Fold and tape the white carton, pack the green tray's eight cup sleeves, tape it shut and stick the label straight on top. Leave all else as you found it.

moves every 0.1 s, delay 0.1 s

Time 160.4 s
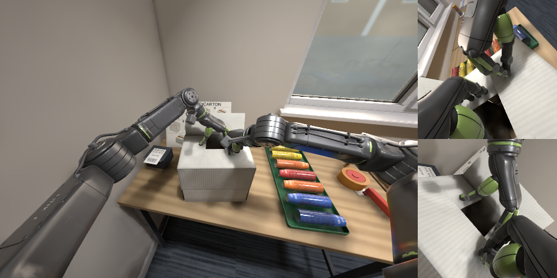C538 R528596348495599511468488594000t515547622i521552626m506547624r487551622l472553610e611559298 L511597365500600500400500496094t515510621i521402627m505399625r487399622l472400605e446564308 E495538

R510503498499498498500t504526485i499480491m499494497 L499467500t500487503i500507499m499513500r500512500l500506503
R510504498499497499500t502518490i499484493m498496498 L499458499501499500500t500488501i500509499m500512500r500512500l500508503e503474500
R510506498499497499500t501510495i500489496m498499500 L498463501508493497500t500497499i500511500m500512500r500512500l500509502e480484497
R510509498499497499500t500501498i500494498m499501501 L496475503516487493500t499500498i500504500m500505500r500505500l500510501
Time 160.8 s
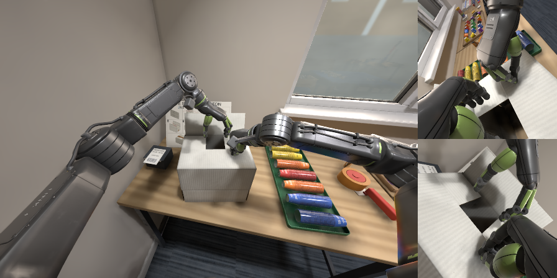C538 R531596348495599510464489593000t515548621i523552626m504547624r487551622l472553610e614559295 L511582366502600505400502492062t515492625i521416625m504416625r487415622l472411609e443556307 E495538

R509511498499497499500t499494501i499498500m499503502 L494481506518484490500t500502499i500501500m500500501r500504500l500506500
R509513498499497498500 L494482510517483489500t500486499i500507499m500503499
R509514499 L496484515515482488500t500497500i500504500m500502500
Rm500502501 L496486518513482487500t500496500m500502500
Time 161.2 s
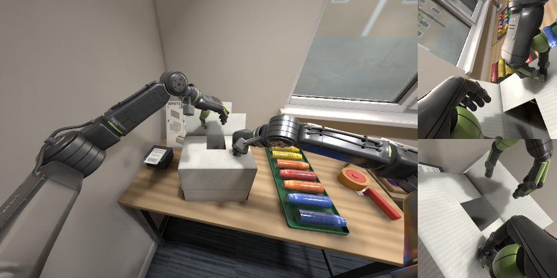C538 R533596348494599512460487591000t515543622i523554627m503548625r487551622l472553610e618560293 L510574372512594533408523469051t515486624i521421625m504419625r487419622l473417609e428559305 E495538

Rt500505498i499493497m501500500 L494488520511481486500
Rt501519491i498485494m501496498 L492491521509480485500t500499500i500499500
R506514499t502523488i497483492m501495497 L491494521507480485500
Rt500512494i497489495m500497498 L489498521505479486500
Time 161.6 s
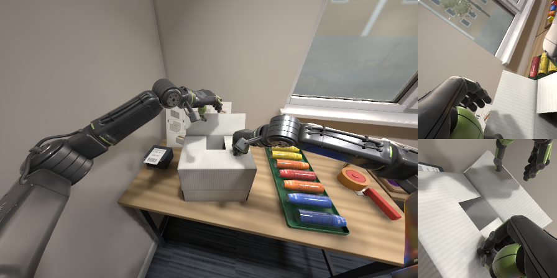C538 R533596348494599512460487591000t515549620i525550625m504548624r487551622l472553610e617560293 L506569382520584550428547450053t515487624i521420625m504419625r487419622l473417609e421564303 E495538

Rt499501500i496496499m500499500 L487501520502478487500
Rt498491503i496502501m500502501 L486504518500478487500
Ri498501501m500501501 L487507516498478488500
Rt499492502 L488509514497479490500
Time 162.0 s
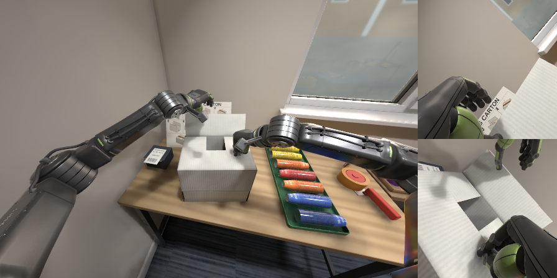C538 R533596348494599512460487591000t514548620i522550626m503549624r487551622l472553610e617560293 L499571390518580557458559431053t515487624i521420625m504419625r487419622l473417609e423572302 E495538

Ri500501500 L489511510496480492500
Rt498493501m500502501 L491512506495482493500
L494516503497489496500
L499520501
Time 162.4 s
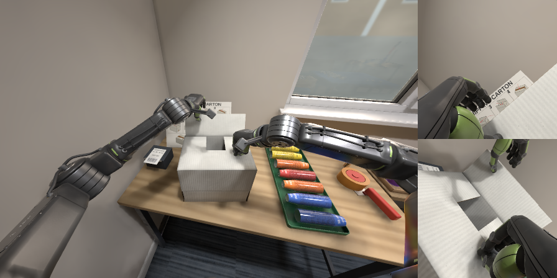C538 R533596348494599512460487591000t514546619i523552626m504548624r487551622l472553610e617560293 L495577393513582556483558420053t515487624i521420625m504419625r487419622l473417609e427578303 E495538

L500519500
Ri500499500 L500514498
Ri500498500 L500504484499500501500e492502497
Rt499504499i499494498m500499500 L500495469498500501500e486498496
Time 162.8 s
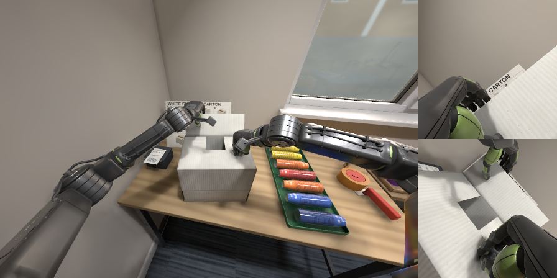C538 R533596348494599512460487591000t513542620i523552626m504549624r487551622l472553610e617560293 L495583390512582555483557419053t515487624i521420625m504419625r487419622l473417609e425581301 E495538

Rt500510497i498492497m500498500 L501494460497500501500
Rt499501500i499498499m500501501 L501502457497500501500
Rt498498500i499501500m499503502 L501513458497501501500
Rt499498500 L502521461495501501500i500506500
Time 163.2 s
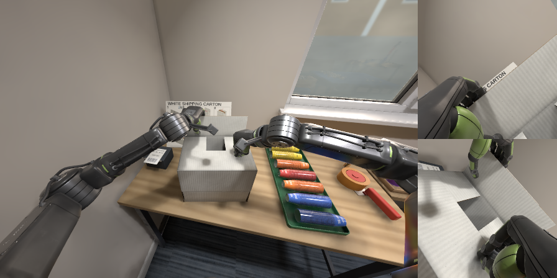C538 R533596348495599511460487591000t513542621i522549625m504547623r487551622l472553610e617560293 L495583373511584553482554418055t515487624i521415625m504419625r487419622l473417609e419584298 E495538

Rt501512495i499494497m500500501 L503518469490500502500i500507500
Rt503526488i498487493m500496498 L505511477486500504500e504491505
Rt505533483i498483491m501495497 L505510481483501505500i500508500
L504512483481501504500m500503500
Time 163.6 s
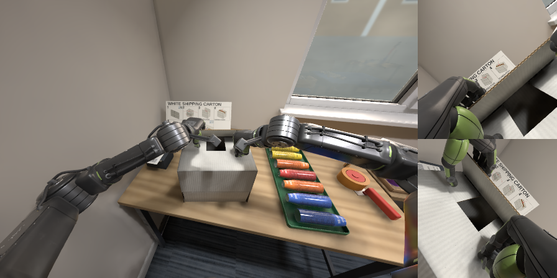C538 R533596348495599511460488591000t512544620i520546624m503546623r487551622l472553610e617560293 L496588362508591541481541411056t515487624i521416625m504418626r487419622l473417609e419584298 E495538

Rt507530484i500484491m502494497 L503514486480501504500i501509500
Rm502492496 L503516490481501505500i501509500m500504499
Rt507528484 L503518494482501505500
Rt507528484 L503518498483501504500t500503500i501508500m501504499r500497500l500497500
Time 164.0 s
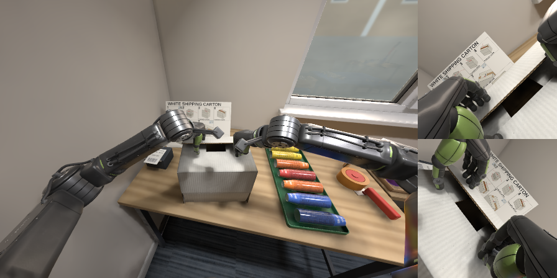C538 R534596348495599512460487591000t512548620i521547624m504550624r488549621l472553610e617560293 L496593356503599516480516403056t515487624i521417626m503416625r487419622l473417609e422580301 E495538

Rt506525486i499486492m500492496 L503511502485501503500
Rt504518491i500491496m499494498 L504509503488501503500t500505500i500502500m500496501r500496500
Rt503509495i501495498m499497499 L503508503493501502500t500507500i500501500m500495501l500499500
Rt501501499i501500501m500500501 L502510501t500503500i501499500l500499500
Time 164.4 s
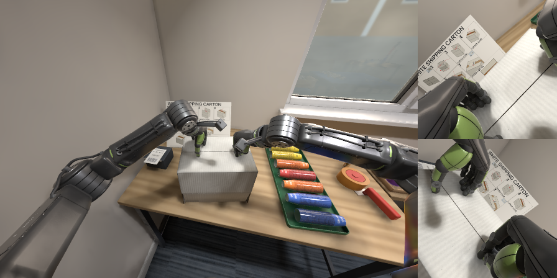C538 R534596348495599511460488591000t513549620i524544623m503549623r487551622l472553610e617560293 L496595356499600498479498402056t515491624i520422625m504418625r487415622l473414609e428578303 E495538

Rt499493502i499506503m500502503 L501511500i501496500l500499500
Li501495500m500495500l500499500
Rt500495501 Li502494501m500495501
Ri501503501m500502502 Li502494501m500495501
R500500502500500500500t500496501i501504501 Li502493501m500494501
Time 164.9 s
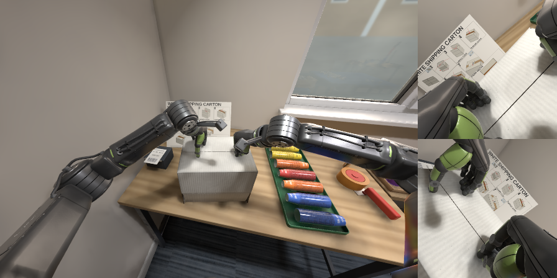C538 R534596349496599512460488591000t512546620i522547625m503549624r487551622l472553610e617560294 L496596356500600499479499402059t515492624i520420625m504417624r487414622l472412609e428578303 E495538

Rt499496501 L502510501496500501500i502492501m500494501
R500502501i501504501 Li502492501
L502511499i502493501
Lm500498501
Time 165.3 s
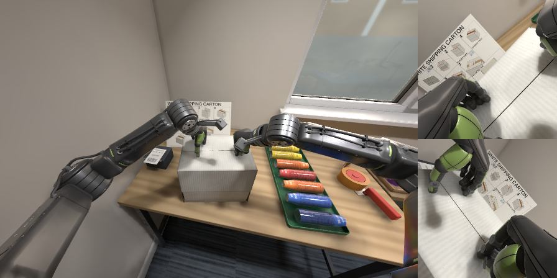C538 R534595349496599512460487591000t511544620i522547624m503551626r487551622l472553610e617560293 L496595356500600499480499402063t515492624i520417625m504413625r487414622l472412609e428578303 E495538

Li503493500
R501503500 Lm500500501
Lm500501501
R500500500500500500500
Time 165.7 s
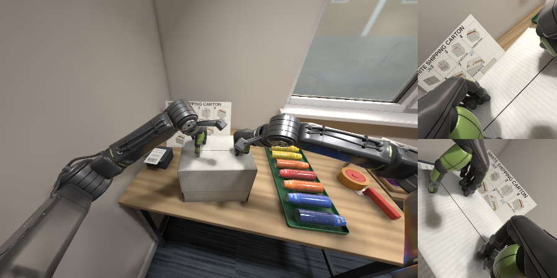C538 R534595349496599512460487591000t511543620i522547624m503552626r487551622l472553610e617560293 L496595356500600499480499402065t515492624i521414626m504412625r487414622l472412609e428578303 E495538

Rm500499500 Lm500502502
hold
Li501497500m501502502
R500499500 Lm501502502
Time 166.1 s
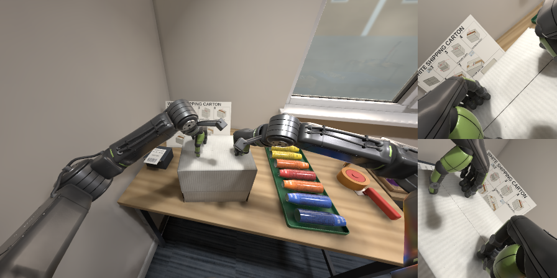C538 R533595348496599513460487591000t511543620i523547625m503552626r487551622l472553610e617559293 L496595357499600499479499402065t515492624i522412625m503413625r487414622l472412609e428578303 E495538

Li500498500m502502502
Ri501504501m501499499 Li500499500m502503502
Li499499500
Rt501499501 L501511498i499498500m502501501
Rt501486504i503516504m499513503r499512503l497512502 L501506498t500494500i499502500m501502500
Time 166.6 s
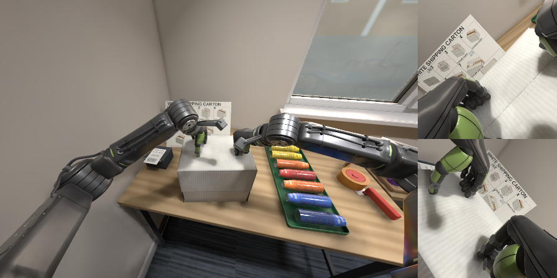C538 R533595348496599512460487591000t511543620i523547625m503551625r487551622l472553610e617559293 L496595357499600499479499402065t515493624i522413625m503414625r487414622l472412609e428578303 E495538

Rt500453503i505542504m497545502r498547500l493541497 L501500497t501489500i499505500m501503500
Rt499432492i502568494m496572490r497567489l497562481 L501498495t501486499i499508500m501504500
Rt501436485i499563485m502561483r500559483l500551479 L500497492t500504500i499502500m500500501
Rt502450476m503533484r503532485l504529481 L499500493m500498500
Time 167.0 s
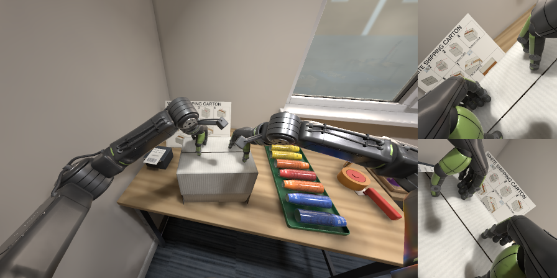C538 R533595348496599512460487591096t511481619i526610622m500617619r485615615l467612597e616559293 L497594354499600497479497402051t516482624i521417625m504416625r487414622l472412609e428577302 E495538

R500501498t503476481i496516490m503511492r503513492l503511490 L499506494t499511500i499498500
R500503498499500500500t502495495i497508493l502505495 L499511496t500507500i500499500
R501507497498500500500t501501502i498504496 L499513498t500505500
R501498498498500500500t500503502i499501497 L499512499t500504500
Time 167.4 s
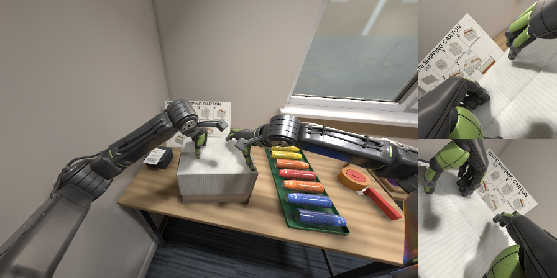C538 R534596348495599511460488591096t514462607i522627611m503628611r488628607l470622587e617560293 L496595353499600497479497402062t515491624i521414625m504414625r487414622l472412609e427578302 E495538

R502484500i500499499 Lm500501501
R518481503500507499500t501502501i499499499 L499511498
R540487506500516499500
R552493508501520500500
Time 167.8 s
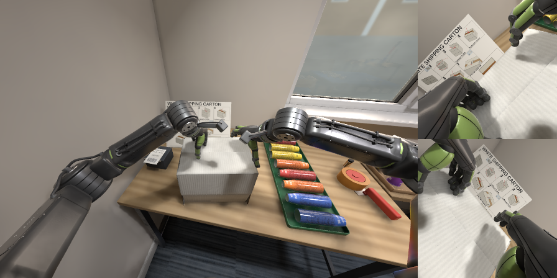C538 R540591349497599510467490594096t515466608i521627609m503628611r488628607l470623586e618558291 L497595354500600498479498402064t515493624i521415625m504414625r487414622l472412609e427578302 E495538

R555495509501520500500e520497473
R553498509501520500500
R553500510502520500500
R553503510502520500500 Lt500501501i501500501
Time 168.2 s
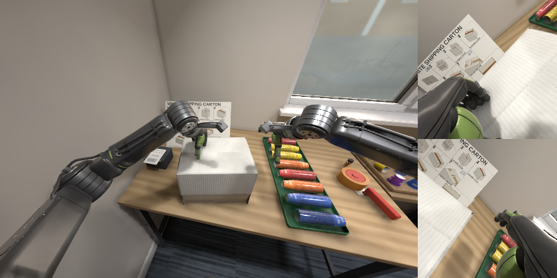C538 R564590353499599512498488599096t515466609i521627609m503628611r488628607l470623586e626558280 L496596354499600498479498402064t515493624i520415625m504414625r487414622l472412609e427579302 E495538

R553504510502521500500 Lm501501502
R553506510502521501500
R552508509502520501500 Lt500501500
R551510508502520501500
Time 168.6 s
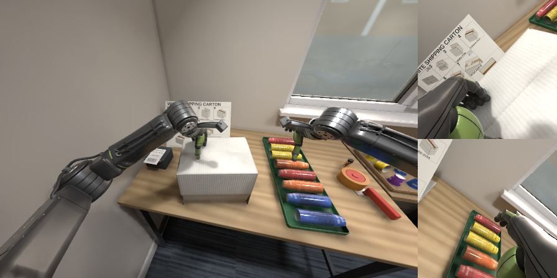C538 R589593358502599515529486595096t515466609i521627609m503628611r488628607l470623586e631559272 L496595354500600499479498402063t515493625i521415626m504415625r487414622l472412609e427579303 E495538

R551510508503521502500 Lm500501501
R551512507503521502500 Lt500500499i501499500
R551513506503521502500
R550514504503521503500e503500495
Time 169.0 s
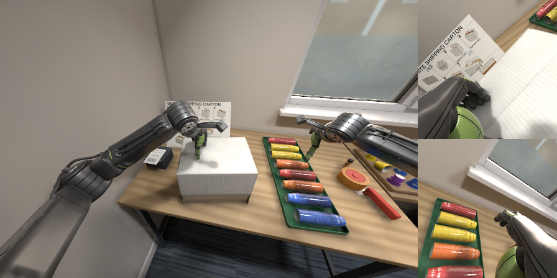C538 R615599361503598518561484578096t515466609i521627609m503628611r488628607l470623586e633561266 L496595354499600499479499402064t515493624i521415626m504414625r487414622l472412609e427578303 E495538

R550515503502521503500e502499496 Lt500499500i501499499
R550516502503521504500
R550517501503521504500 Lt500498500
R549517500502520504500
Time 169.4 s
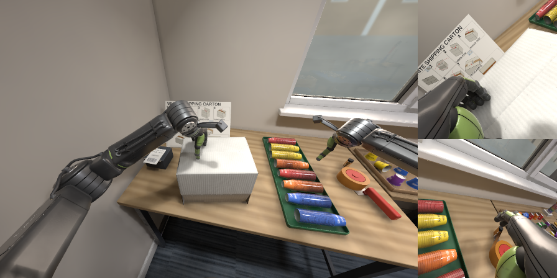C538 R638607362503598520583486554096t515466609i521627609m503628611r488628607l470623586e634561265 L496595354499600499479498402064t515493624i522414625m504415625r487414622l472412609e427578302 E495538

R548517499502520504500
R548516498502519504500 Lt500497501
R546515497502518504500
R543514497502517504500 Li500500501
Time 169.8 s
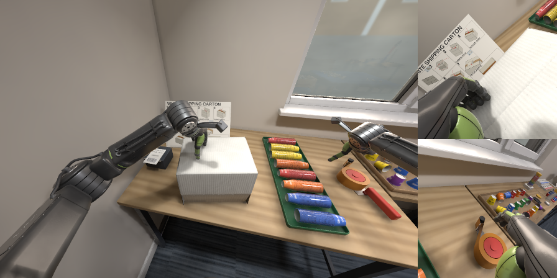C538 R657613362502598522595491530096t515466609i521627609m503628611r488628607l470623586e633563267 L496595354499600498479498402064t515493624i522414625m504414625r487414622l472412609e427578302 E495538

R540513497502515504500
R536511497501513504500 Lt500497500i499501501
R531509497501511503500e493502518
R526508498501509502500
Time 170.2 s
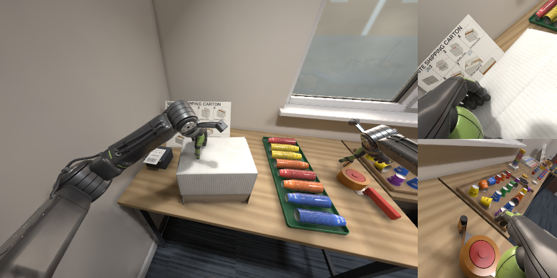C538 R676620361500597524600498507096t515466609i521627609m503628611r488628607l470623586e629565274 L496595354499600499479499402063t515492625i521414626m504414625r487414622l472412609e426578303 E495538

R522505499501508502500 Lt501497500
R514503499500505501500 Li499501500
R505500499
hold
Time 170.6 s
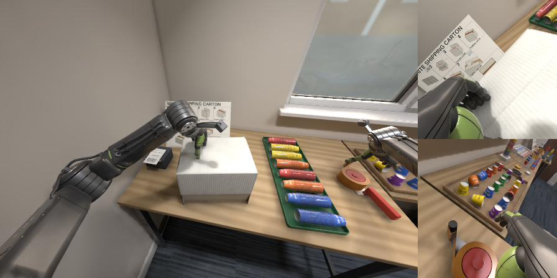C538 R683622360500597524600500499096t515466609i521627609m503628611r488628607l470623586e626566279 L496595354499600499479499402063t515492625i521414626m504414625r487414622l472412609e426578302 E495538

Lt501496500i499502500
R499500499 Lm501502502
R501512499 L498511498499500500500
R503528498500501500500 L498512498501500500500
R503537499500502500500 L499511498500500500500m501503501
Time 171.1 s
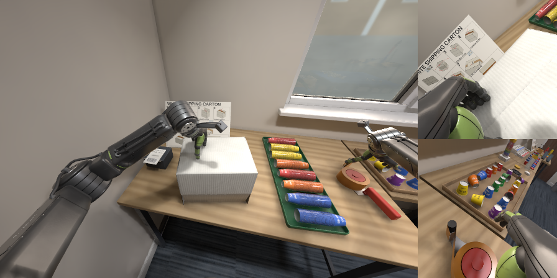C538 R683626360500597524600500499096t515466609i521627609m503628611r488628607l470623586e625569280 L496595354500600501479501402062t515492625i520416626m504414626r487414622l472412609e425579302 E495538

R503540500 Lt501497499i500499499
R501535500500501500500 Li501499500
R500527499
R499520499 L499510498
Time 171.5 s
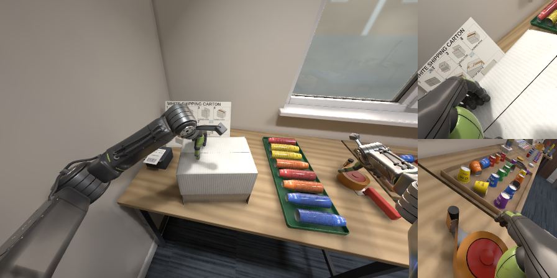C538 R685641360500597524600500497096t515466609i521627609m503628611r488628607l470623586e620576285 L496596354500600502479502402062t515492624i521415625m504414625r487414622l472412609e425579302 E495538

R498515499
R499508499 Lt500497501
R499503499 Lm500504501
hold
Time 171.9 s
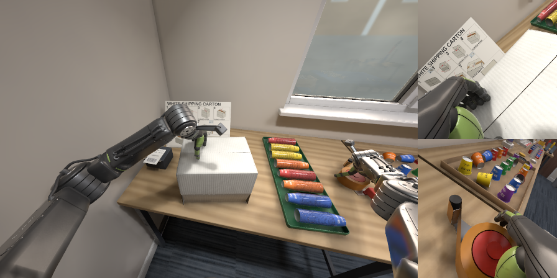C538 R685648360501597524600500497096t515466609i521627609m503628611r488628607l470623586e615581290 L496596353500600503479502402062t516491624i521415626m504414625r487414622l472412609e425579302 E495538

hold
Rt500502502i500497503m501495504r500496503l501498502
Rt500508507i500489509m501487509r500488509l502491509 Lt500498500i500500499
Rt500512509i500488509m500487509r500488509
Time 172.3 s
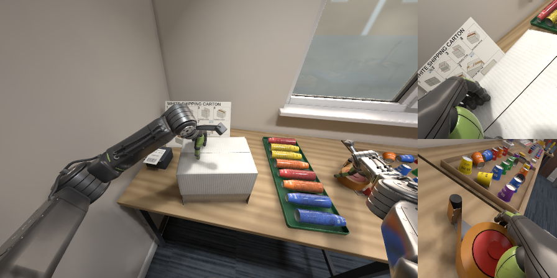C538 R685649360501597524600500497096t515467610i521625611m504625614r488626609l470622587e614581291 L496596353500600502479502402062t515491624i521415626m504414625r487414622l472412609e425579302 E495538

Rt500511507i500487509m500487508r500488508l501491508
Ri500487507m500488506r500488507l500490508
Rt500499500i500497501m500494502r500494503 Lt500499500m500505501
Rt500506502i500492502m500499499l500496503
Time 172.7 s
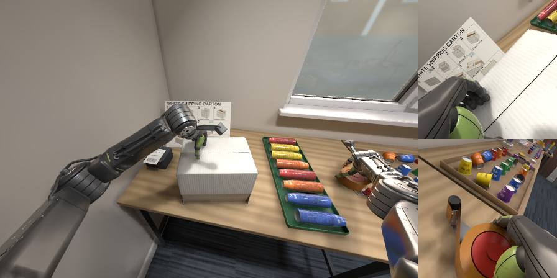C538 R685648360501597524600500497096t515477617i521613620m504608624r488610620l472609599e614581291 L496596354500600502479502402062t515491624i521415625m504414625r487414622l472412609e425579302 E495538

Rt501521507i499487503m500497499 Li500500501
Rt502529508i499482505m500494500r500501500
Rt501524506
Rt501530504i500476507m500487504r500493502l500495503 Lt499498501
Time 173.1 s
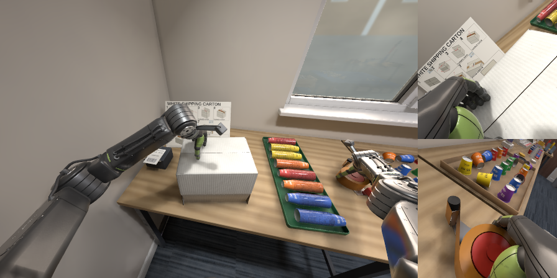C538 R685648360501597524600500497096t516487622i521608621m504607623r488610620l472607601e614581291 L496596354500600502479502402062t515492624i521414626m504415625r487414622l472412609e425579302 E495538

Rt500530503i500474507m500486504l500494504
Rt500529503r500494501
Ri499470507m500486502r500497500
Ri498471507r500494501
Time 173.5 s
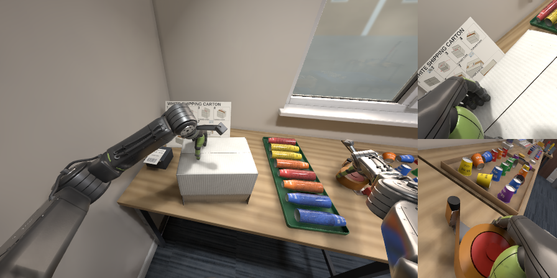C538 R685648361502597524600499497096t517490623i522612621m504607625r488604621l472601604e614581291 L496596354500600502479502402062t515492625i521415626m504415625r487414622l472412609e426579302 E495538

Rt498526502i498472507r500493501 Lt499498499
R499499498
R499496498
R499488498 Lt499498500
R499477498 Li500500499m501503501
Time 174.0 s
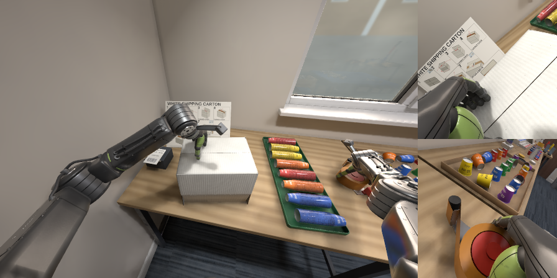C538 R685648361501597524600499497096t518491623i521614620m504608625r487604621l472601604e616580289 L496596353500600502479502402062t515492624i521415626m504415625r487414622l472412609e425579302 E495538

R499466498t495524501i499465508m501483501r503492502 Li500499499
R499455498
R496453500498495498500e514476488 Li500499500
R491461504492484494500t495523501i498467507r503493502e509481492 Lt499497500i500500501m501502502
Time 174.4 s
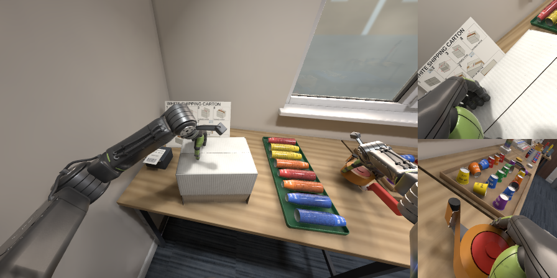C538 R685633360501597524600500497096t517493624i522613621m504609625r487604621l472601604e624570281 L496596353500600502479502402063t515492624i521414625m504415625r487414622l472412609e425579301 E495538

R487470508487475490500e506487497
R485475510486471489500
R484475510488469490500
R483477511490468491500t494522501i498468507m500483501 Lt499497500
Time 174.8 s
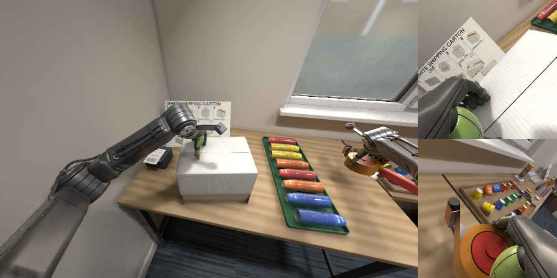C538 R680620363509599508593489536096t517493624i522613621m505609625r487604622l472601604e627565278 L496595353500600502479502402063t515492624i521414626m504415625r487414622l472412609e425579302 E495538

R483479511492468492500
R481481511494467493500
R479482510495467494500 Lm500502501
R478483510497467494500t494522501i498467507
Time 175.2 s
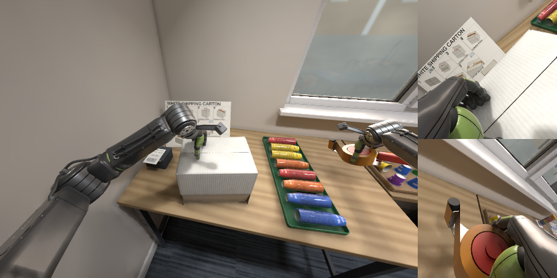C538 R672613368518598503563486577096t516492624i522613621m504609625r487605622l472601604e629563273 L496595353500600502479502402062t515492624i521414626m504415625r487414622l472412609e425579302 E495538

R476484510499466494500 Li500501499
R474486509501466495500
R472486509503466496500e503498493
R470486507504467496500e503497495
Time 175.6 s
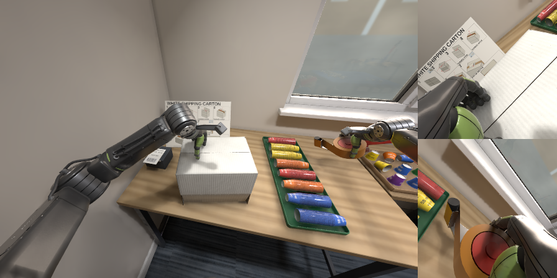C538 R664607373523597511522484596096t515492623i522613621m505609625r487605622l472601604e631562270 L496595353500600502479502402062t515492624i521415625m504415625r487414622l472412609e425579302 E495538

R468486506506467495500 Li500499501m500502502
R466487504508468495500
R464487502510469495500t495521501i498466507r504492502
R461487500512469494500 Lm501501502
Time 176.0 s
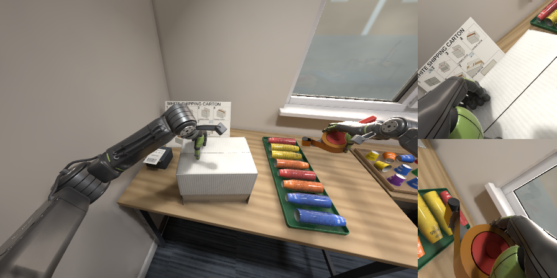C538 R648602377519592533467474591096t515492623i522612621m505609625r487605622l472601604e632563267 L496596353500600502479502402062t515492624i521414626m504415625r487414622l472412609e425579302 E495538

R459487498513470493500
R458486495514472492500 Lm501501501
R457486492515474490500
R457486490516476488500
